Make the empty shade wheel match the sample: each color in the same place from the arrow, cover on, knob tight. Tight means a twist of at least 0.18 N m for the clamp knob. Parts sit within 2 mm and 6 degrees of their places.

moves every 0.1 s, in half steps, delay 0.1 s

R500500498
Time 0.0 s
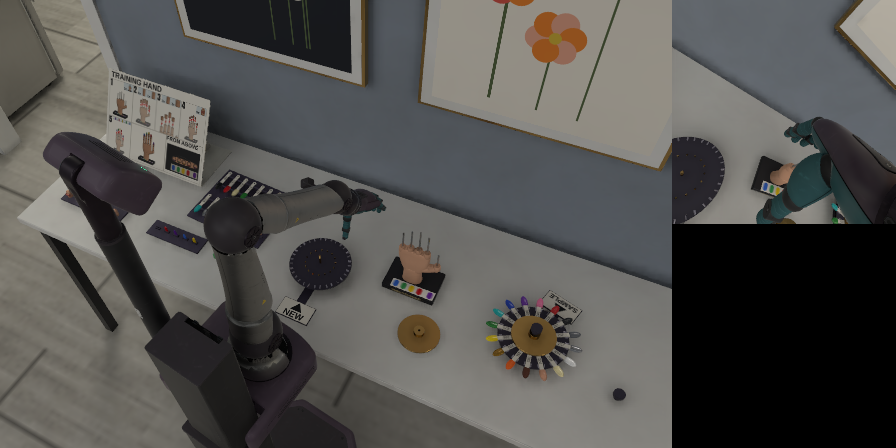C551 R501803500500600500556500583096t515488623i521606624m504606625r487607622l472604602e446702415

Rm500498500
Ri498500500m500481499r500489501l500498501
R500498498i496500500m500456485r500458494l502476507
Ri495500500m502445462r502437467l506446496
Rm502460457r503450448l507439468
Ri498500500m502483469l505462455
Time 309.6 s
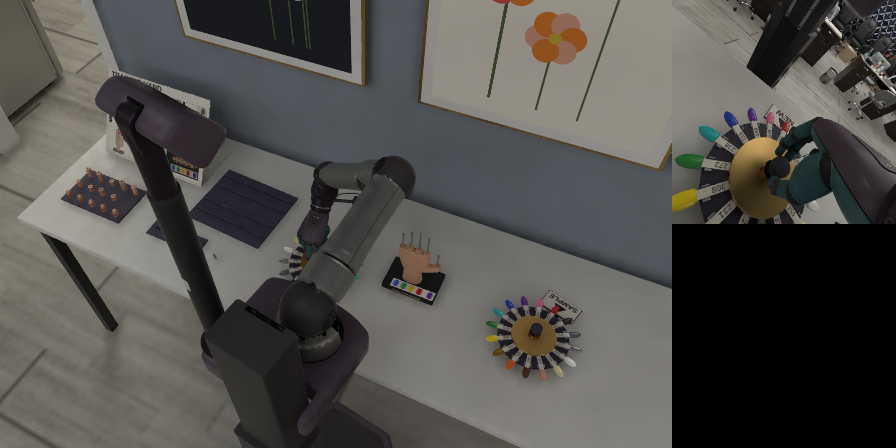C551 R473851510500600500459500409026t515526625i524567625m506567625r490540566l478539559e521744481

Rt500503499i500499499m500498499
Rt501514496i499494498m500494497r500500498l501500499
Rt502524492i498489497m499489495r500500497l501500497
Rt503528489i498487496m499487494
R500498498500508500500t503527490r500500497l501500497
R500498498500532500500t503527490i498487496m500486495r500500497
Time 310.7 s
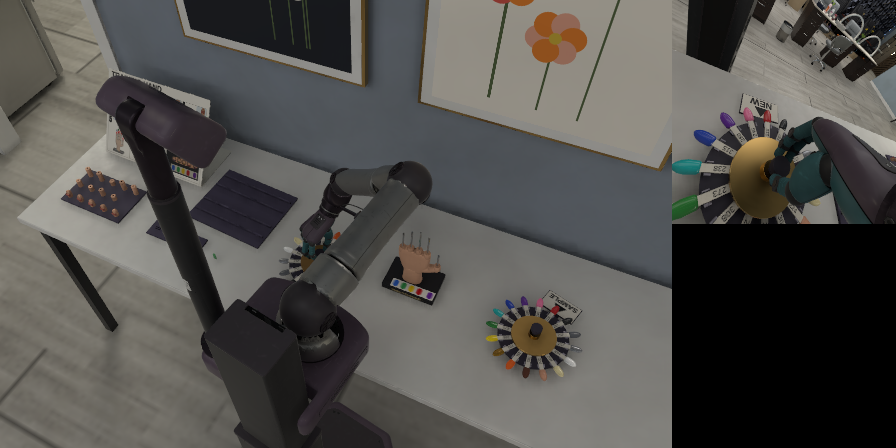C551 R473851510500600500417500445021t516528624i524564625m506565625r490540559l479539553e529742474

R498498498500640500500
R498498498502638502500t502528490r499501498l500501499
R498498500502638502500
R498498500502638500500
R498500502500638500500
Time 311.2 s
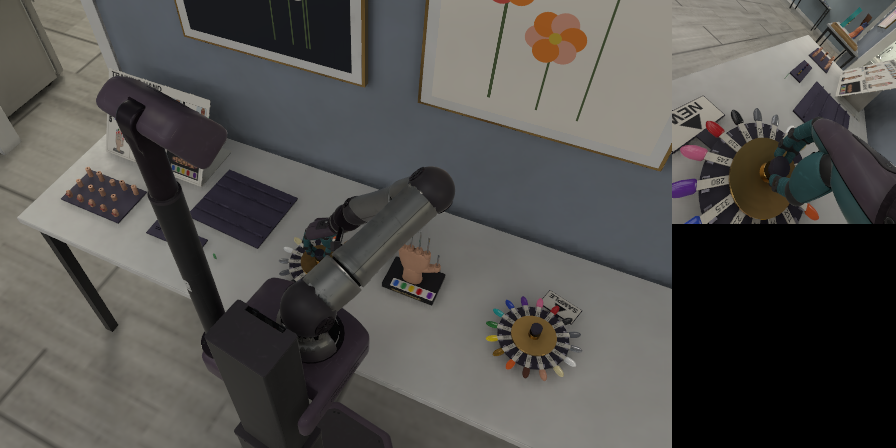C551 R473851510500600500408500540021t516528624i524564625m506564625r490542556l478541552e539733461

R498500502500638500500m500488495r500501499l500501499e460472528
R498498502502638500500
R500500500500638498500e451516557
R500500500500638496500
R500500500500638496500e441548576
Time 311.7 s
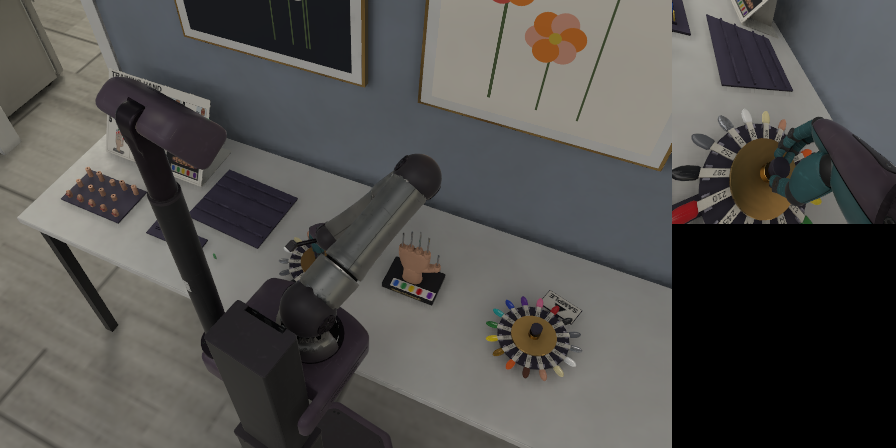C551 R473851510498600500485500599021t515527625i524563625m506564625r490543556l478542551e532728466

R500500500500638496500
R500500500500638498500
R500500500498638498500e442568562
R500500500498638498500
R500500500498638498500
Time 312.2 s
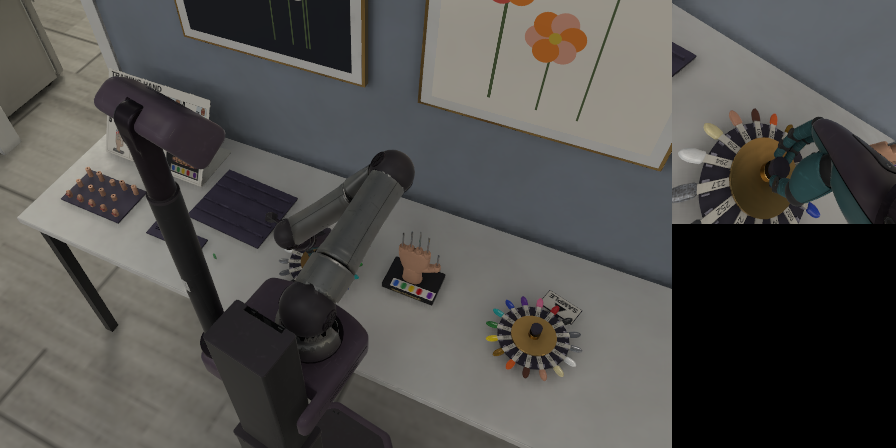C551 R473851510499600500575500566021t515527625i524563625m506564625r490543556l478542551e520739480

R500500500498638498500e468570532
R500500500500638500500
R500500500500640500500
R500500500500640500500
R500500500498632500500e510554499
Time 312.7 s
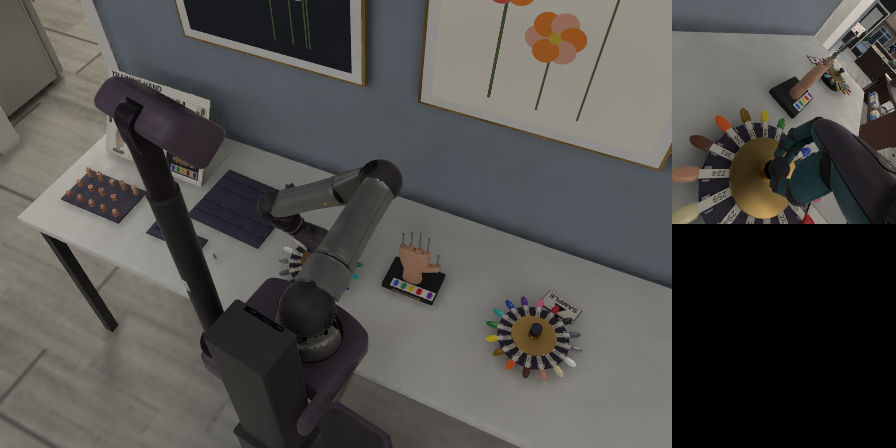C551 R473851510500600500596500473021t514527625i524563625m506564625r490543556l478542551e515752486

R500500500500614500500
R500500500500586502500t505530489r500501500
R500500500500550502500
hold
hold
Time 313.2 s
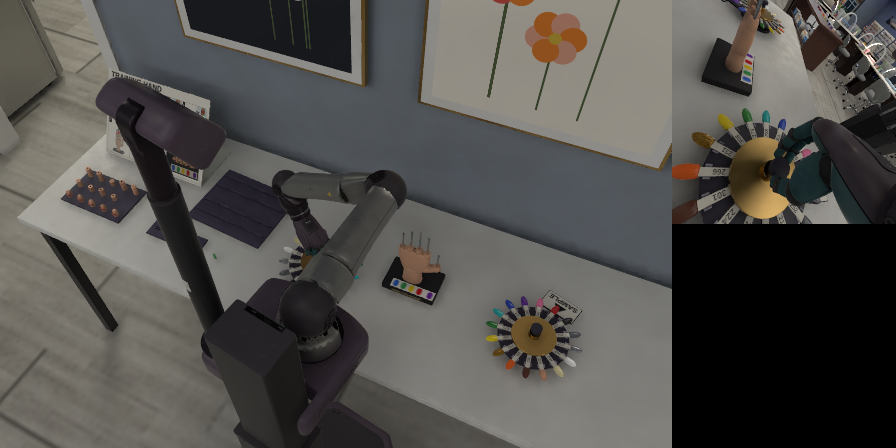C551 R473851510500600499559499420021t514527624i524563625m506564625r490543556l478542551e518760485

R500500500502502500500
hold
hold
Rt504525491i498490497m499490496
Rt502511498i499496499m500496499
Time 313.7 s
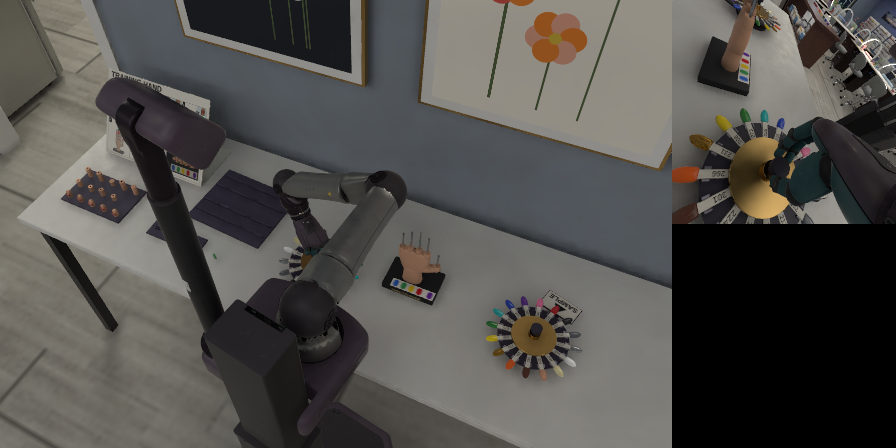C551 R473851510500600500558499419021t514527625i524563625m506564625r490543556l478542551e518760485

Rt500499500i500501500m500501500
Rt500497500i500503500m501503500
Rt500496500i500505500m500505500
Rt500492499i500510500m500510500r500498504l500498503
Rt501494499i500508500m500508500r500499503
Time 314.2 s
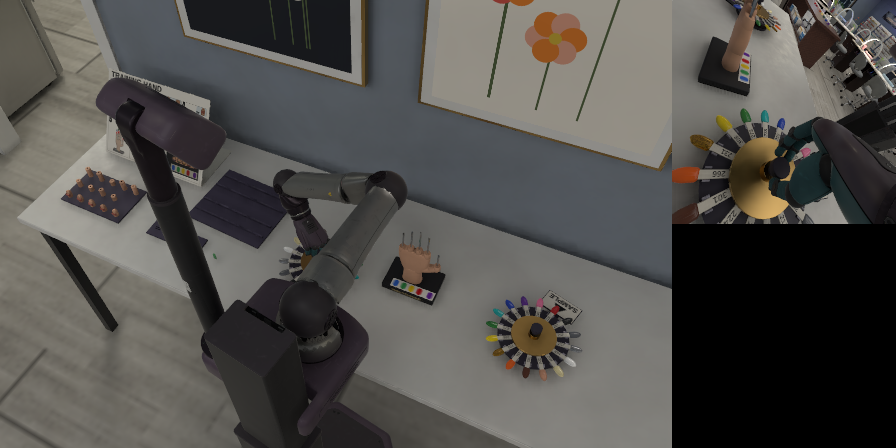C551 R473851510500600500558500419030t514523625i524567625m506568625r490543556l478542551e518760485

R500498500t501497500m500504500r500498507l501498506
R500498500500498500500i499501500r500500504l501500504
R500498498500480500500t500501500r500500504l501500502
R500500498500454500500t500501500r500500502l500500502
R500500498500420500500r500500502e483476508
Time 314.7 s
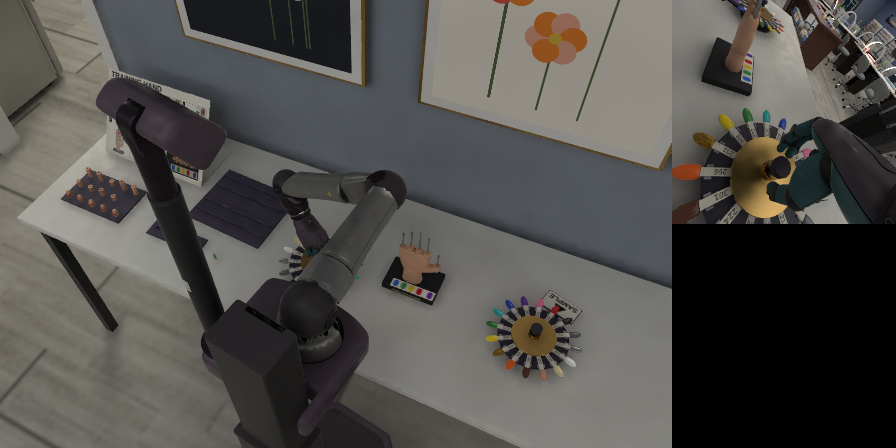C551 R473851510500600500562500422040t515519624i524574625m506574625r490541563l479540557e517760485

R500500498500392500500
R500498498500372500500r500499501l500500501
R498498498502364500500r500499501e498450496
R498498498502362500500l501500501
R498498496500362500500r500500501
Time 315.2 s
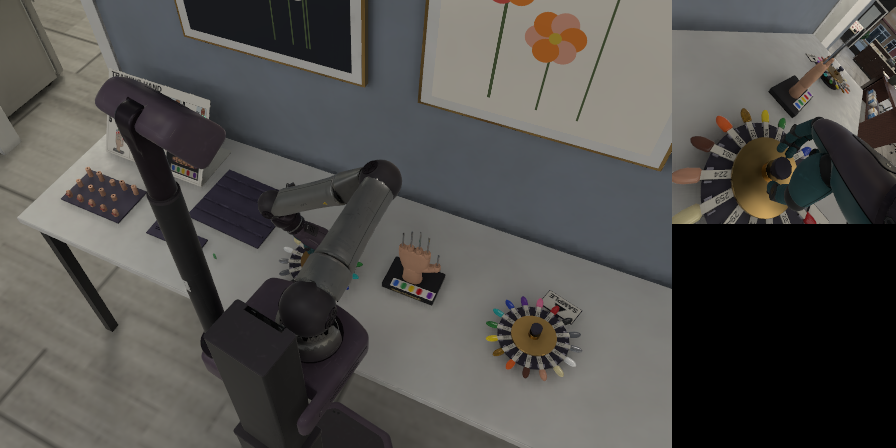C551 R473851511500600500600500492040t515519624i523574625m506574625r490540565l478540559e514753486

R498496496500362500500
R498496496500362498500e536436464
R500498496502362500500
R500498496502362500500
R501498494502362502500e558438432
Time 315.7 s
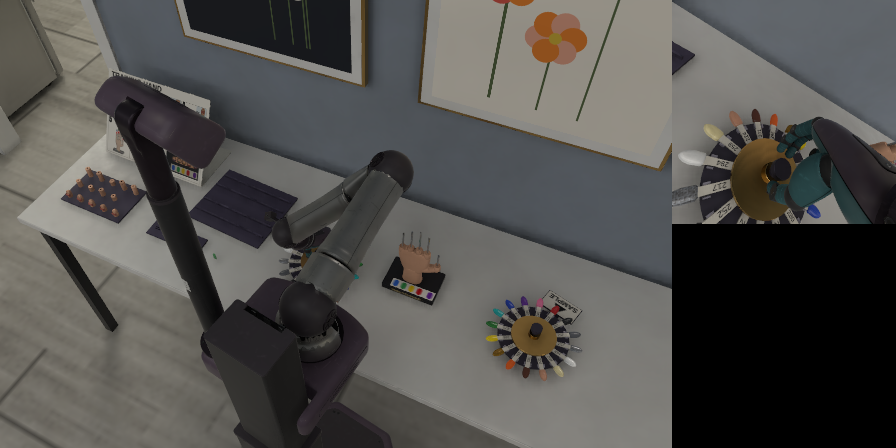C551 R473851511500600500561500579040t515519624i523574625m506574625r490541566l479540559e520740481

R499498494502362500500e563444427
R501498494500362500500
R500498496500362500500
R502498496500362502500
R505498495500362502500
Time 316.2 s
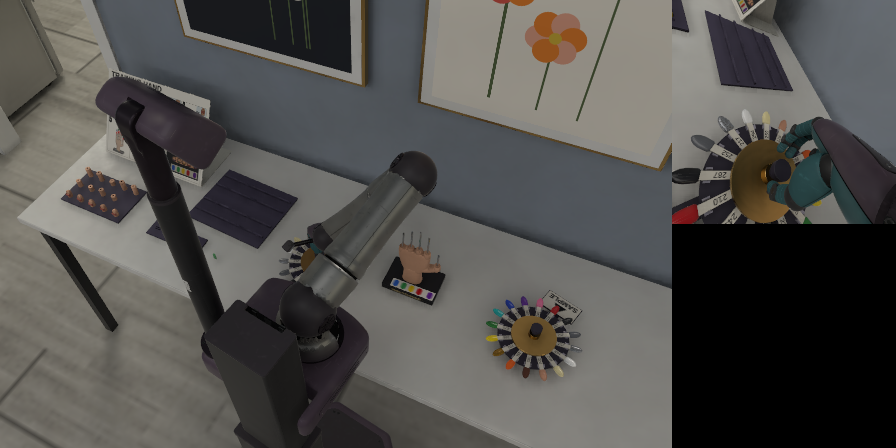C551 R472851511501600500466500594040t515519624i523574625m506574625r490541566l479540559e530728467

R509498495500362502500
R508498497500362502500e540548485
R508500499500364502500
R506498501500364502500
R504498500500364502500
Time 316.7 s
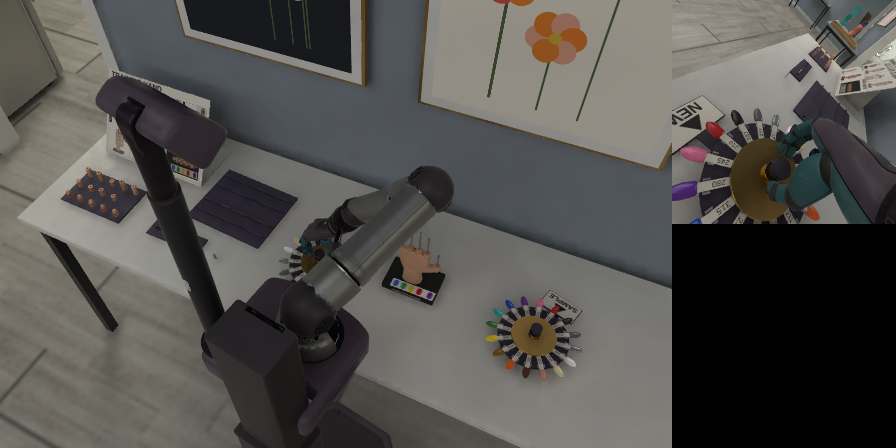C551 R472851510501600500403500522040t515519624i523574625m506574625r490541566l479540559e538733461

R504498502500362500500
R502498502498362500500
R500498502498364500500
R500496502498380500500
R500496502498400500500
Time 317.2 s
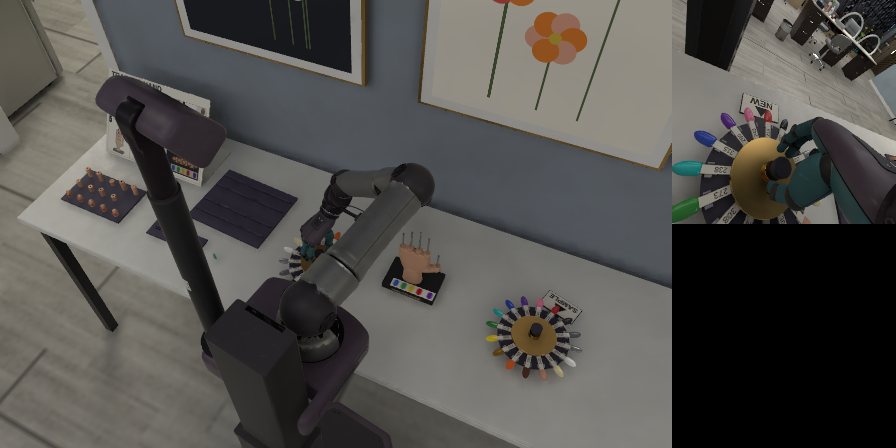C551 R473851510500600501428500431040t515519624i523574625m506574625r490541566l479540559e531743474

R500496502498434500500
hold
hold
hold
hold
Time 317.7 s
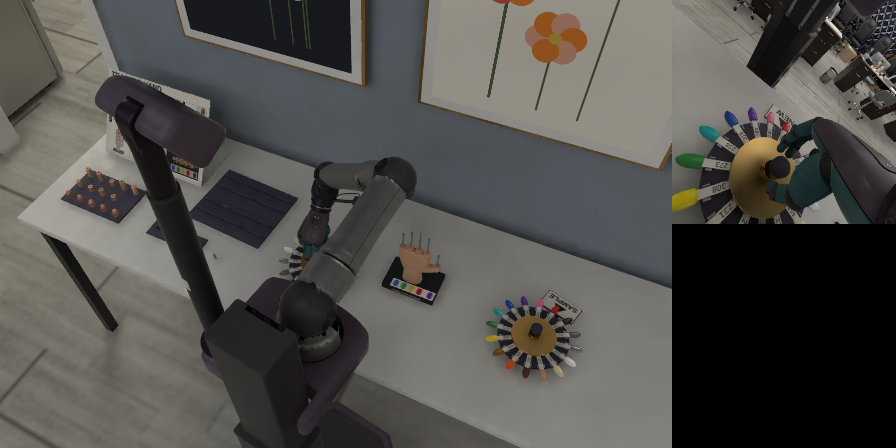C551 R473851510500600500459500409040t515519624i523574625m506574625r490541566l479540559e522745481

Rt500505500i500496500m500495500
hold
Rt500505500i500496500m500495500
Rt500504500i500496500m500495500
Rt500504500i500496500m500495500
Rt500504500i500496500m500495500
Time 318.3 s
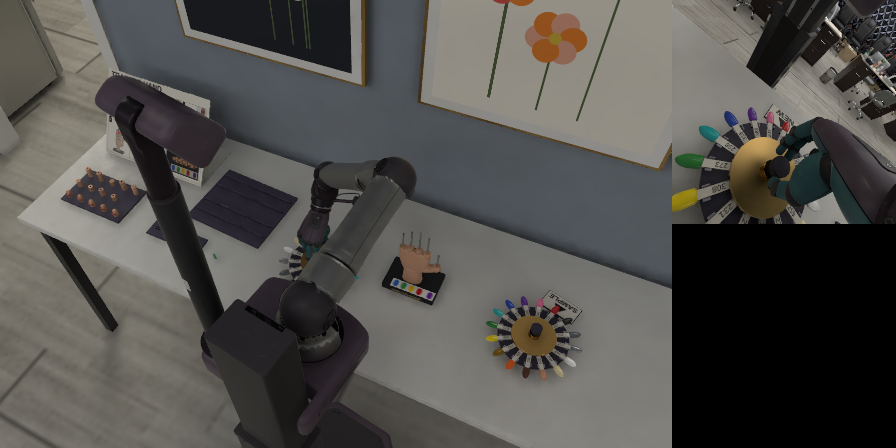C551 R473851510500600500458500409028t515525624i523569625m506568625r490541566l479540559e522745481

Rt499500500i500496500m500500499
R500500498i500498500m500501499
Rt500510498i500497499m500494498r500500499
Rt502519495i499493498m500489497r500500497l500500497
R500500498500508500500t502521493i499491497
R500498496500530500500i499491497m499489496r500500497
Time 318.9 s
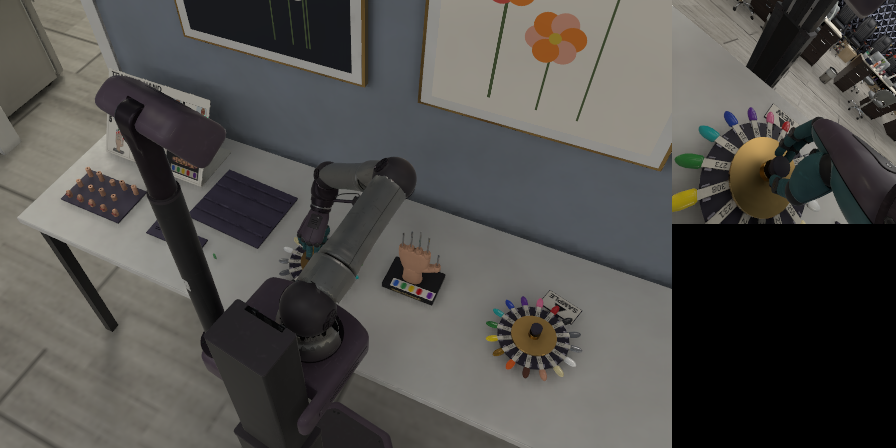C551 R473851510500600500458500409023t515528624i524566625m506566625r490541565l479540559e522745481

R500498496500562500500r500500497l501501498
R500498496502596500500t502520494l501501498
R498498498502620500500r500500497l500501498
R498498498500632500500t502521494i498491498m500489496l500500498
R498498498500636500500t502524492i498490497m500488495r500501497l500500498
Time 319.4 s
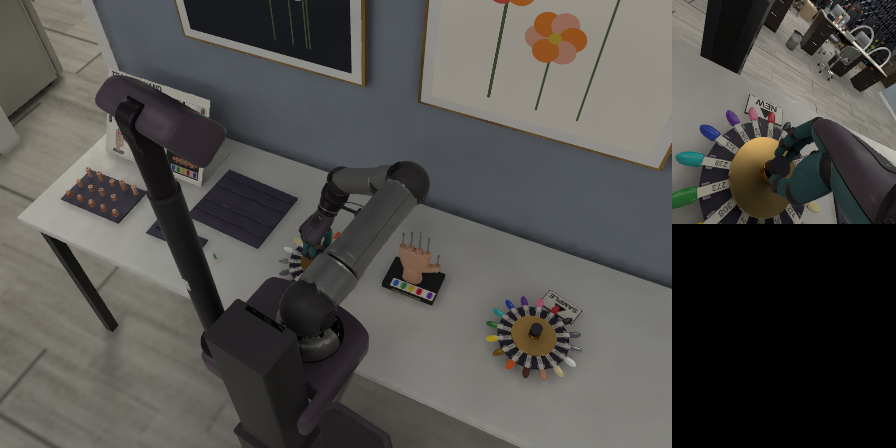C551 R473851510500600500422500437022t515528624i524565625m506565625r490541561l479541555e530743474

R498498498500638502500l500500498
R498498500502638500500t502521494i499492498m500490497r500501498l500501498
R498498500502640500500t502522493m500490496r499501498
R498500500502638500500t502525491i498490497m500489495l500501499
R498500500502638500500t503528490i498489497m499488495r500501499
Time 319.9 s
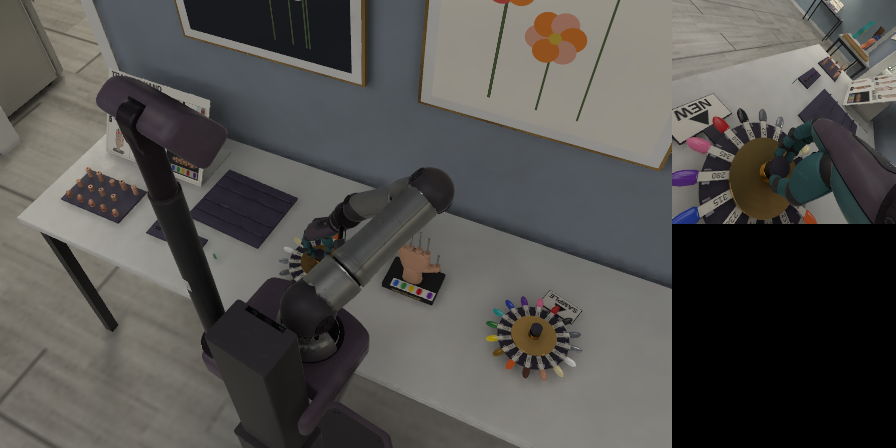C551 R473851510500600499405501531022t515527624i524564625m506564625r490542557l478541552e539733461

R498500502502638500500t503530489i498489496m499487495r500501499e460472528
R498498502500638500500
R500500502500638498500t504529489
R500500500500638498500e441528570
R500500500500638496500
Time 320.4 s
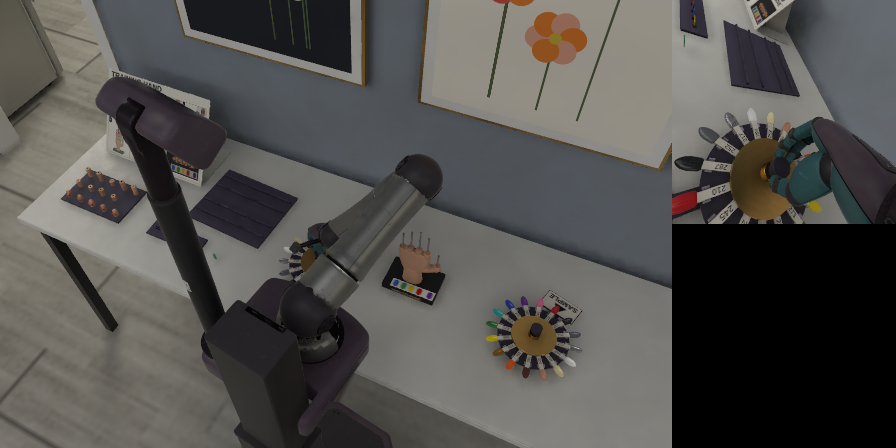C551 R473851510499600499475500597021t515527624i524563625m505563625r490543556l478542551e531728466

R500500500500638498500e439558573
R500500500498638498500
R500500500498638498500e445570560
R500500500498638498500
R500500500498638498500
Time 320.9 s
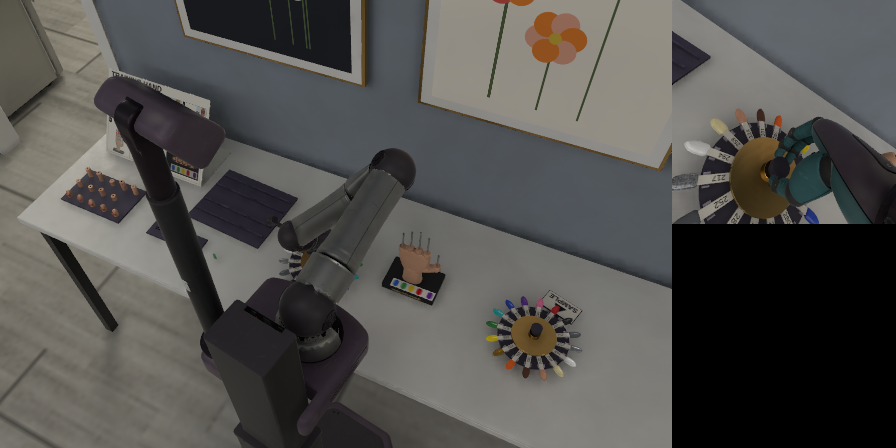C551 R473851510499600500568501574021t516527624i524563625m505563625r490543556l478542551e520738480

R500500500498638498500e468570532
R500500500498640498500
R500500500500640500500
R500500500500640500500
R500500500500632500500e514556498
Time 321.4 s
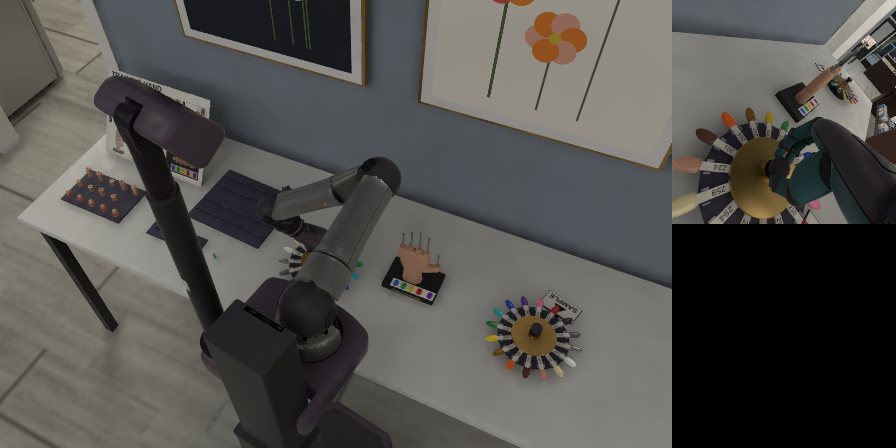C551 R473851510500600500599500483021t516527624i524563625m505563625r490543556l478542551e514751487

R500500500500614500500
R500500500500586500500t503530489
R500500500500550502500
hold
hold
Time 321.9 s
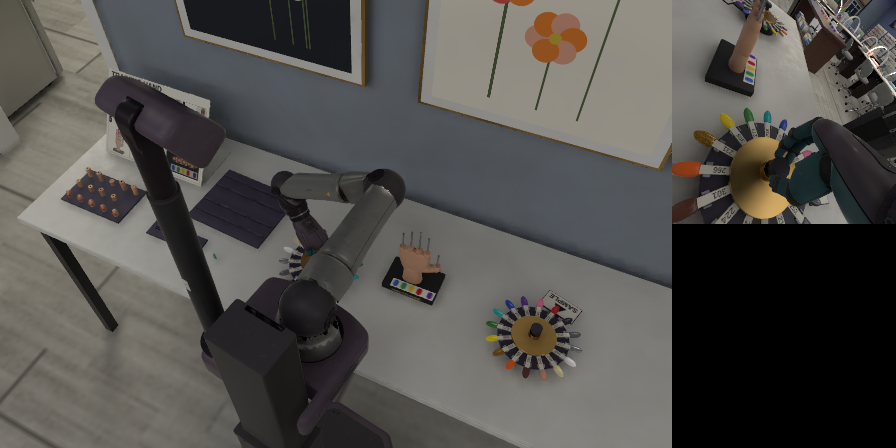C551 R473851510501600500561499420021t515527624i524563625m505563625r490543556l478542551e517760486

hold
Rt502525491i498491497m500489495
Rt501511497i499496499m500495498
Rt500499500i500501500m500501500
Rt500497500i500503500m500503500
Rt500496500i500505500m500505500
Rt500492500i500510500m500510500r500500503l501498502
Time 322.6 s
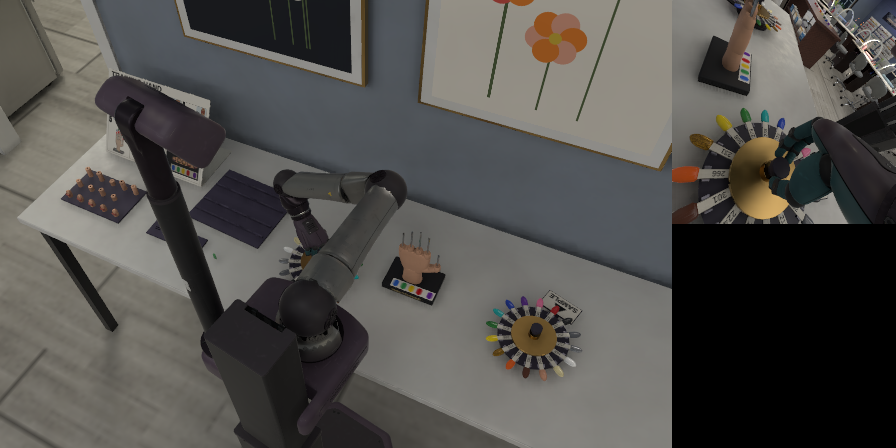C551 R473851510500600500558500419025t515525624i524565625m505565625r490543556l478542551e518760485

Rt500494500i500507501m501508500r500499504l500499502
Rt500497500r500498507l501498506
Rl500500504
R500498498500480500500t500501500r500501503l500499502
R500498498500456500500r500500502l500500502
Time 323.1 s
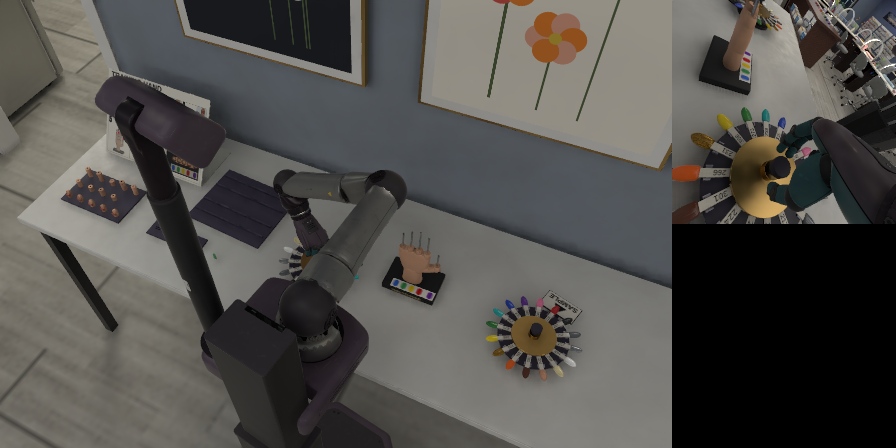C551 R473851510500600500558500419041t515518624i524574626m506574625r490541562l479540555e518760485

R500500498500420500500r500500502
R500500498502392500500r500499503
R500498498502372500500i500501500r500499501l500500501e488454503
R500498498502364498500r500499501l500500501
R498498498500362498500
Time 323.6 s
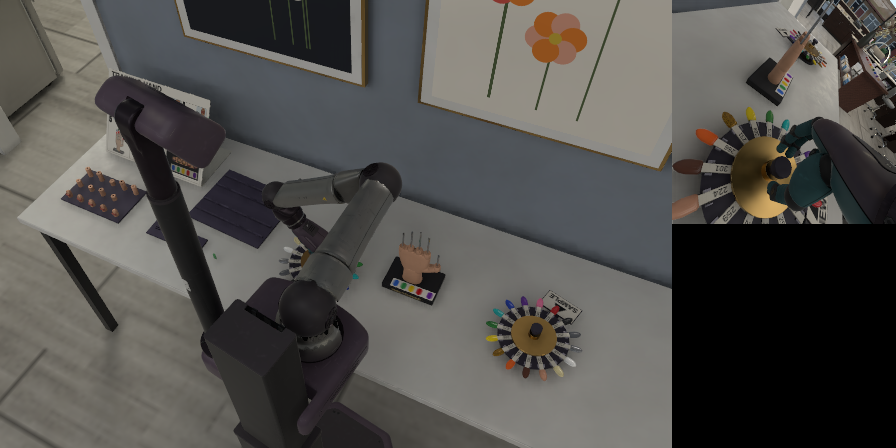C551 R473851510499600500593501462040t515519624i524574626m506574625r490540566l478540558e514754487

R498498498500362498500e512442483
R498496498500362500500l501499501
R498496496502362500500
R498496496502362500500e546434453
R499498494502362500500
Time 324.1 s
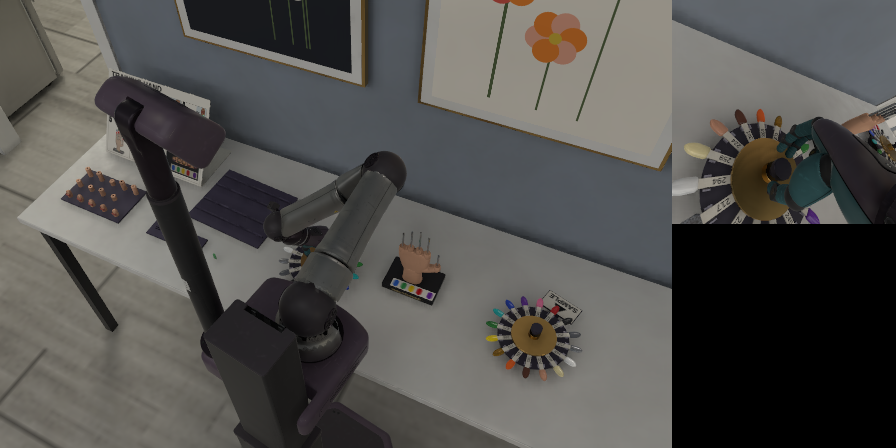C551 R473851511500600500587500549040t515519624i524574626m506574625r490540566l479539559e517742483

R498498496500362500500e564442433
R500498496500362502500
R500498496500362502500
R503498494502362502500
R503498494502362502500
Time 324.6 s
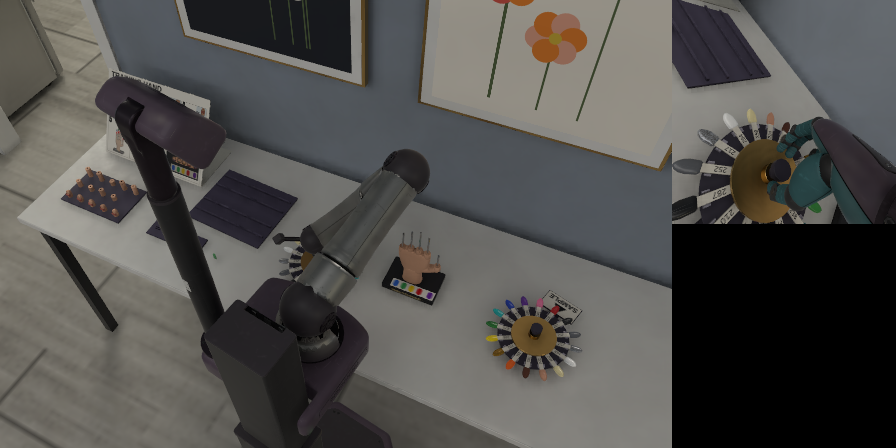C551 R472851511500600500496500600040t515519624i524574626m506574625r490540566l479539560e528729470

R505498495500362500500
R506498497500362500500
R508500497500362500500e543548481
R508500499500362502500
R508498501500364502500
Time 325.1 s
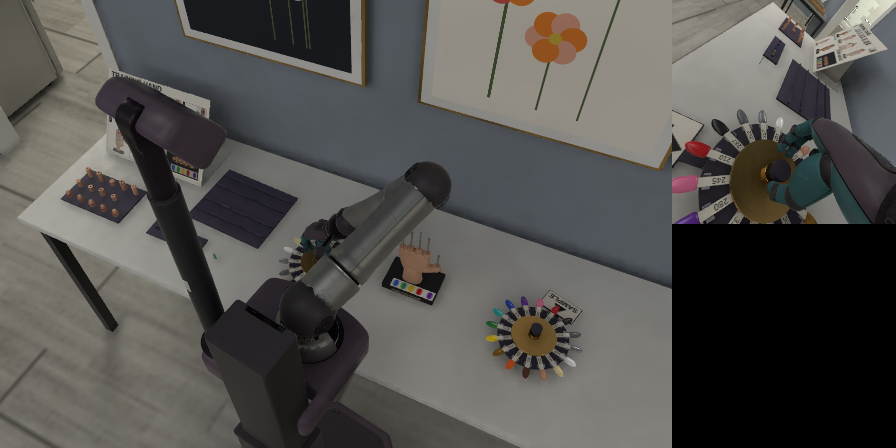C551 R472851510501600500413501550040t515519624i524574626m506574625r490540566l479539560e538731461

R504498502498364502500
R504498502498364500500
R502498502498362500500
R500496502498364500500
R500496502498378500500
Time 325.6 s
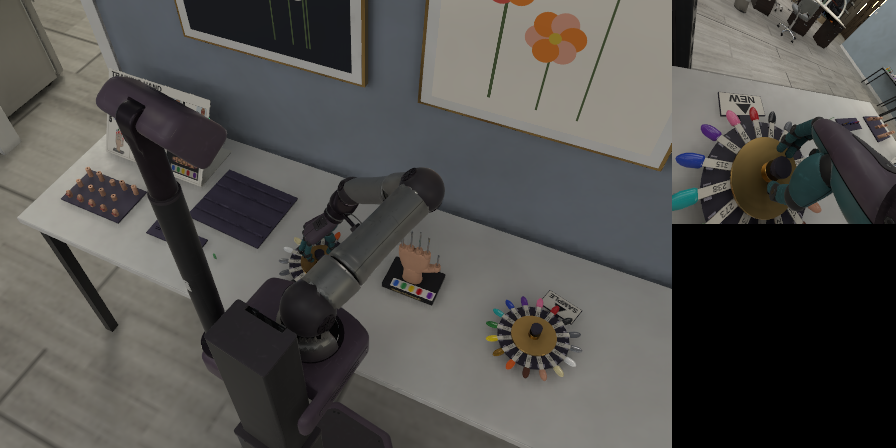C551 R473851510500600501411501455040t515519624i524574626m506574625r490540566l479539560e534742470

R500496502498400500500
R498498500498434500500
R498498500
hold
R500498500500498500500
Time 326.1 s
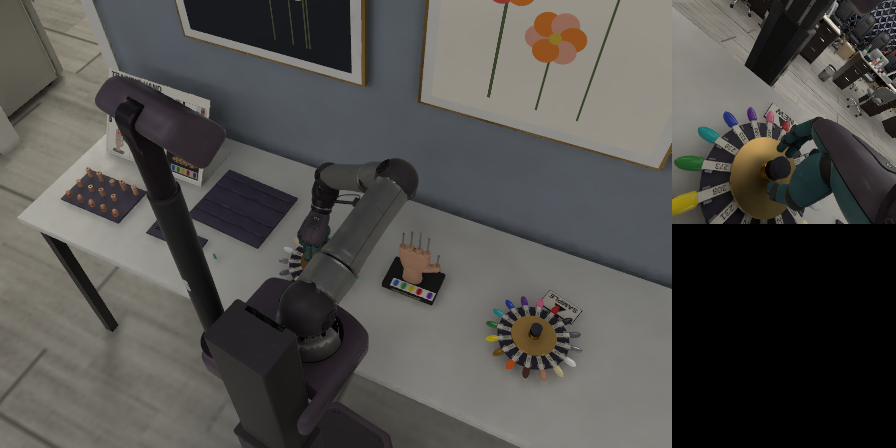C551 R473851510500600500458500409040t515519624i524574626m506574625r490540566l479539560e522746481

R500498498
hold
Rt500505500i500494500m500495500
hold
Rt500505500i500494500m500495500
Rt500504500i500494500m500495500
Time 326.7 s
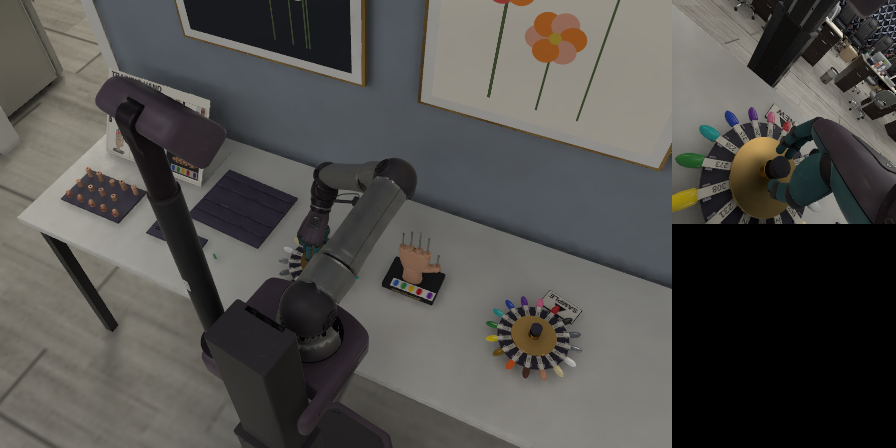C551 R473851510500600500459500409033t515523624i524570626m506571625r490540566l479539560e522746481

Rt500504500i500494500m500495500
Rt500504500i500494500m500495500
Rt500502499i500497499m500499499
Rt501513496i499492497m500495497r500501498l500501498
Rt502524492i498488495m500490495r500500497l500500497
Rt503528490i498485495m500487495r500500497l501500497
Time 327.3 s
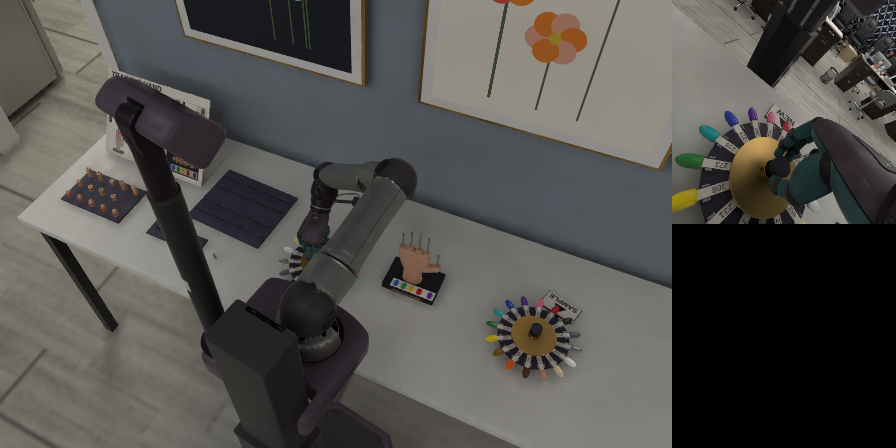C551 R473851510500600500459500409023t515527624i524564625m506566625r490540565l479539559e522746481

R500498498500508500500r500500497l501500497
R500498498500530500500t503526491r500500497
R500498498500560500500r500500497l500500498
R500498498500592500500r500500497l500500498
R500498498502614500500
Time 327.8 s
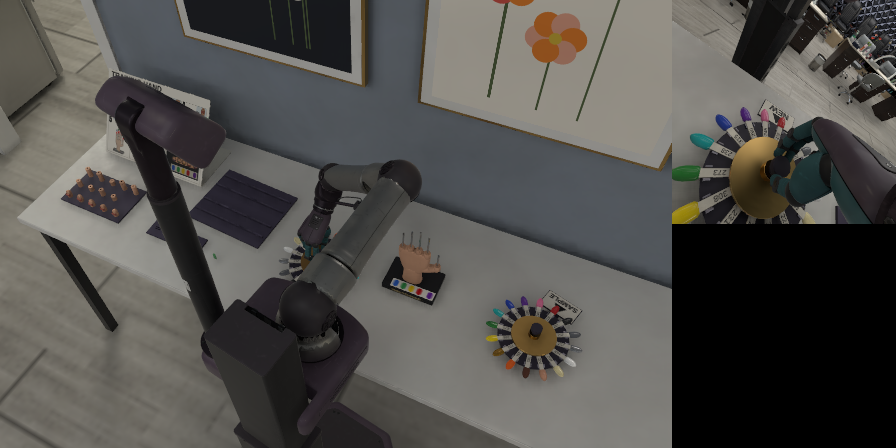C551 R473851510500600500441500419021t515528624i525564625m507565625r490540560l479539555e525746479

R498498498502626500500r500501497l500501498
R498498498502630500500
R498498498500632502500
R498498500500632502500t504527490r499501499l500501499
R498498500502632502500
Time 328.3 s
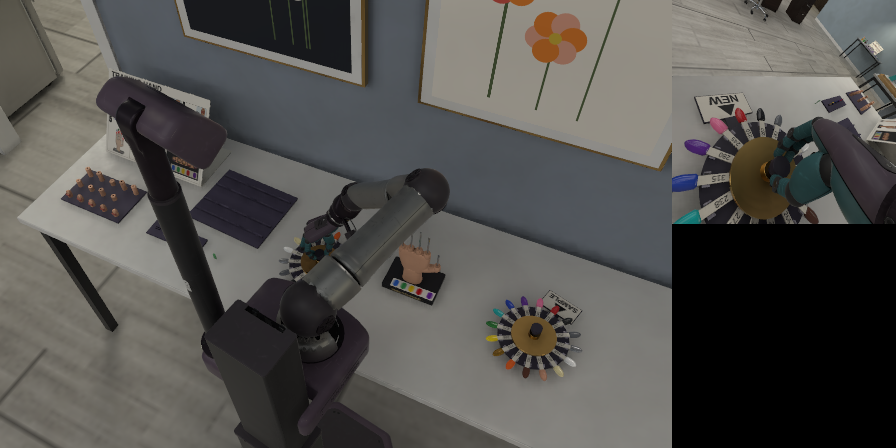C551 R473851510501600500400500496021t515528624i525563625m507565624r490541557l479540552e537739466

R498498500502632500500
R498498500502632500500r500501499l500501499
R498500500500632500500e459458523
R498500502500632500500
R500500500500632498500
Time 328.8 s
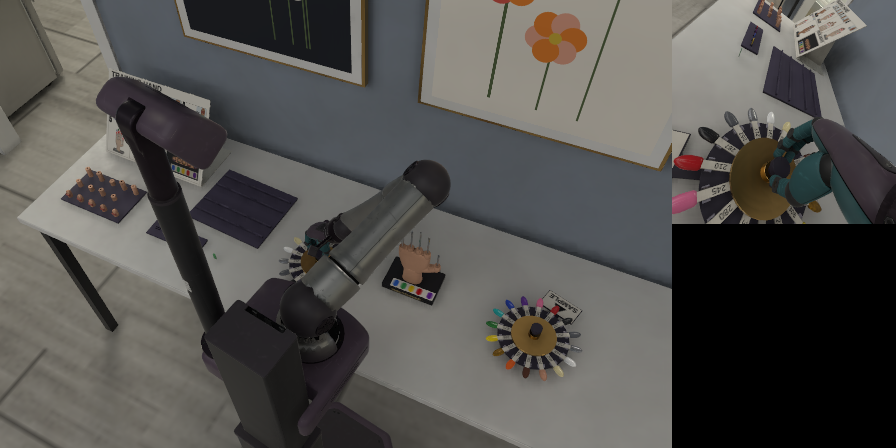C551 R473851510499600499439500579021t515527624i525562625m507564624r490542556l478542551e536728462

R500500500500630498500e442514562
R500500500500630496500
R500500500500630496500e441546570
R500500500500632496500
R500500500500632498500
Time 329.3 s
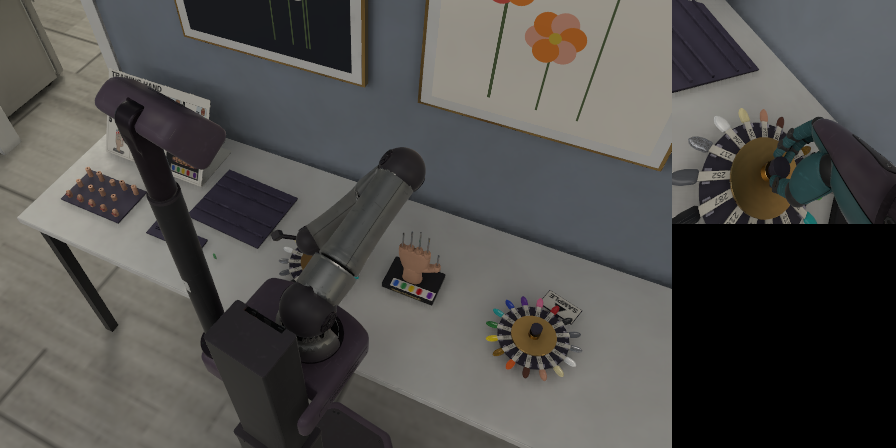C551 R473851510499600500529500596021t515527624i525562625m507564624r490542556l478542551e525731473

R500500500500632498500e447562556
R500500500498632498500
R500500500498632498500
R500500500498632500500e472564529
R500500500500624500500
